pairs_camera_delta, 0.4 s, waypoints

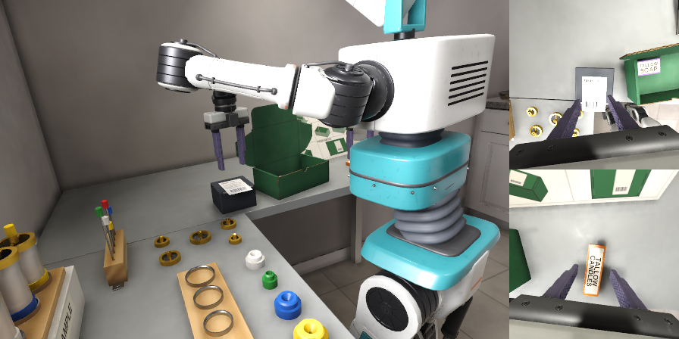R 424 -60 1265, 8 94 32, 95 -17 27, 77. L -71 -20 982, 9 94 32, 84 -24 49, 64. Base. Camera 441, -9 -94 -32

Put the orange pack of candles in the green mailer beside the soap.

R: position x=+5 y=+40 z=+13 rotation rx=+0.0 ry=-0.5 rz=-0.2 | L: position x=+0 y=+0 z=+0 | base forward=+0 left=+0 turn_left=+0.0
